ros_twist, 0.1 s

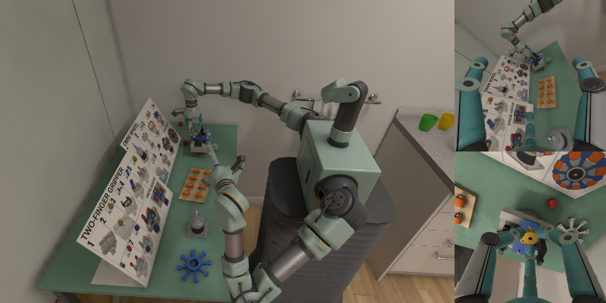R 590 -431 936, 0 0 -100, -12 -99 0, 20, tips 0 -18 146, 16 9 146, -15 8 146. L 416 33 1121, 23 -95 -23, -97 -20 -14, 142, tips 0 82 147, 71 -41 147, -71 -41 147. Base. Camera 360 703 1711, 3 -78 -62, -100 -6 3

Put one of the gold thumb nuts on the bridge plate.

right_twist: {linear: {x: 0.000, y: -0.001, z: -0.008}, angular: {x: 0.00, y: 0.00, z: 0.00}}
right_gripper: {position: 0.005}
right_thumb: {thumb_x: 0.000, thumb_y: 0.000, thumb_z: 0.000}
right_index: {index_x: 0.000, index_y: 0.000, index_z: 0.000}
right_middle: {middle_x: 0.000, middle_y: 0.000, middle_z: 0.000}
left_twist: {linear: {x: 0.000, y: 0.000, z: 0.000}, angular: {x: 0.00, y: 0.00, z: 0.00}}
left_gripper: {position: 0.142}
left_thumb: {thumb_x: 0.000, thumb_y: 0.000, thumb_z: 0.000}
left_index: {index_x: 0.000, index_y: 0.000, index_z: 0.000}
left_middle: {middle_x: 0.000, middle_y: 0.000, middle_z: 0.000}
cmd_vel: {linear: {x: 0.000, y: 0.000}, angular: {z: 0.00}}
